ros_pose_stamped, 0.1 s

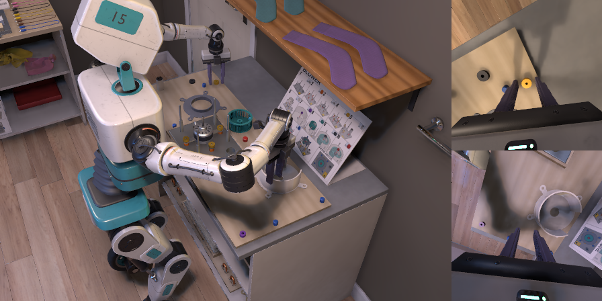R 449 -330 946, 0 0 -100, 96 28 0, 37. L 599 420 830, 0 0 -100, 96 -29 0, 47. Base. Camera -227 -1247 2142, 34 64 -69, 89 -46 0
right_pose: {position: {x: 0.4486, y: -0.3300, z: 0.9459}, orientation: {x: -0.600, y: -0.800, z: -0.001, w: 0.001}}
right_gripper: {position: 0.0369}
left_pose: {position: {x: 0.5995, y: 0.4201, z: 0.8303}, orientation: {x: -0.805, y: -0.594, z: 0.000, w: 0.000}}
left_gripper: {position: 0.0468}
base: {forward: 0.0000, left: 0.0000, turn_left: 0.000}

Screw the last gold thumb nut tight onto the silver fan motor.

left_pose: {position: {x: 0.5995, y: 0.4201, z: 0.8313}, orientation: {x: -0.804, y: -0.594, z: 0.000, w: 0.000}}
left_gripper: {position: 0.0068}
base: {forward: -0.0002, left: 0.0000, turn_left: 0.000}
